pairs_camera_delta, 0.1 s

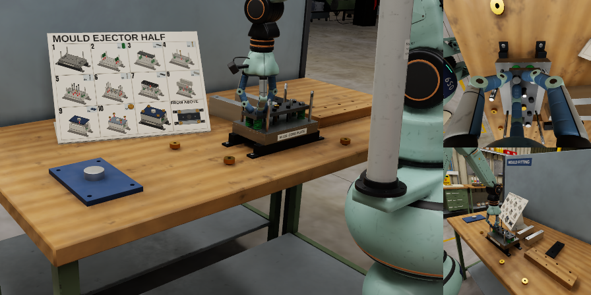R 93 -100 1327, -4 94 35, -14 -35 93, 20, tips 0 -18 147, 16 9 146, -16 8 146. Base. Camera 1380, 4 -94 -35

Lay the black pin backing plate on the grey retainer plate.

position x=+0 y=+0 z=+0 grip=+3 thumb thumb_x=+0 thumb_y=-1 thumb_z=+0 index index_x=+1 index_y=+0 index_z=+0 middle middle_x=-1 middle_y=+0 middle_z=+0 | base forward=+0 left=+0 turn_left=+0.0
